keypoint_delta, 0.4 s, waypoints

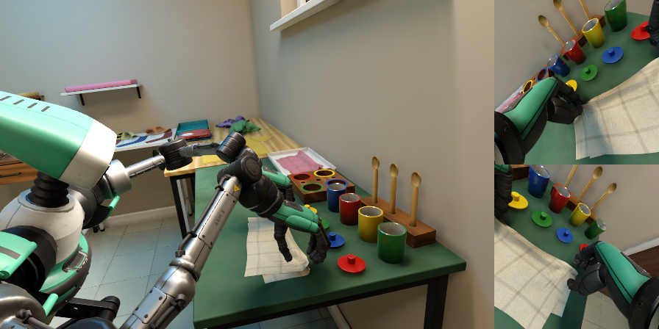R 66 371 510, 0 100 0, 99 0 17, 32, tips 15 23 124, 21 70 125, 4 70 125, -13 71 121, -28 73 110. L 46 378 705, 1 100 0, -99 1 -15, 0, tips 16 -43 123, 22 -55 125, 4 -53 124, -13 -51 122, -28 -52 109. Base. Camera 1189, -4 31 95, 99 11 0

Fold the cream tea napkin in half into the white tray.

R498497501496499499505499500t500499500i500501500m500501500r500501500l500501500 L500500500t501487494i499510496m500502498r500499500l500498500 B500500500
